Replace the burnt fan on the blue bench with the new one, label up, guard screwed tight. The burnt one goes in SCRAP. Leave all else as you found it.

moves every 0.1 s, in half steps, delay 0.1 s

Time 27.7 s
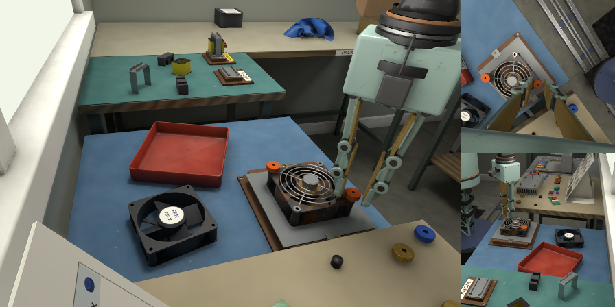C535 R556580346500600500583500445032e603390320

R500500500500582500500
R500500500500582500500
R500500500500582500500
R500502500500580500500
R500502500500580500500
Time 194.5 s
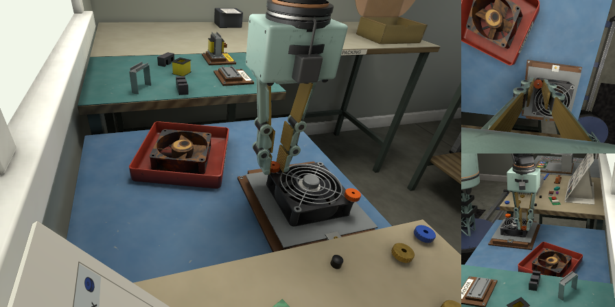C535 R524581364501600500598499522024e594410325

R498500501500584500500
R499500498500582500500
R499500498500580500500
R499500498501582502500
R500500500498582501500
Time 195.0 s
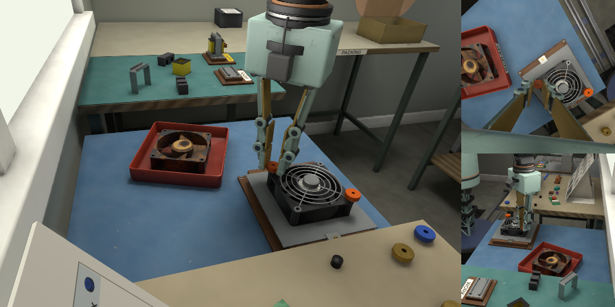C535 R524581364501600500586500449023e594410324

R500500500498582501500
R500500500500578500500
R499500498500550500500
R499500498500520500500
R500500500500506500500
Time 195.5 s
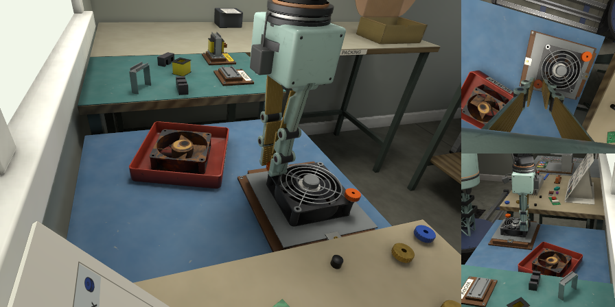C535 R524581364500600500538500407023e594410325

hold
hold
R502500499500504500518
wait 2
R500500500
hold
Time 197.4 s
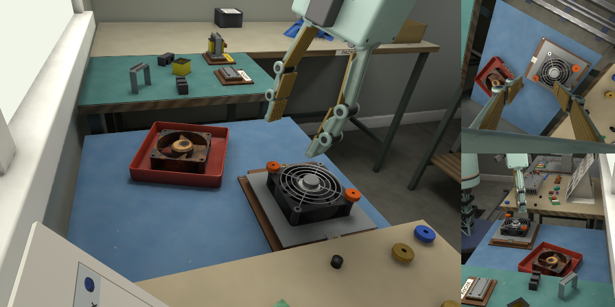C535 R531559359482598511562520424090e608381316

R514466491508482504500
R506484498504492502500
hold
R501500502499500498500
hold
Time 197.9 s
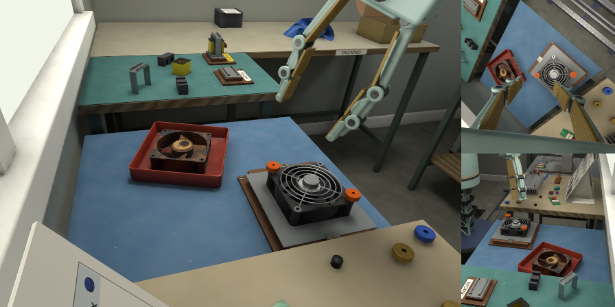C535 R534551357474595516572530437090e614372313

hold
hold
hold
hold
hold
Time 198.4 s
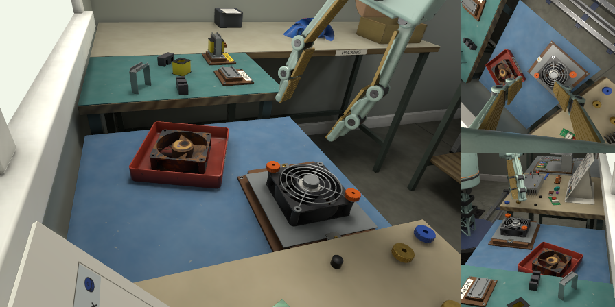C535 R534551357475596515572529437090e614372313

hold
hold
hold
hold
hold
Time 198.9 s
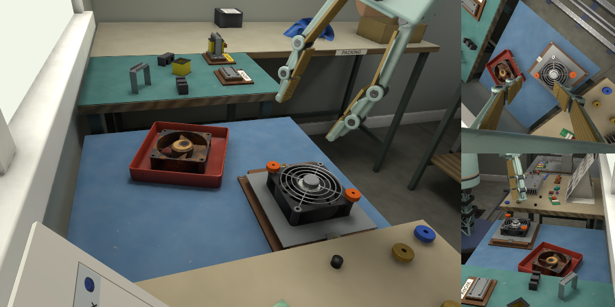C535 R534551357475596515572529437090e614372313

done
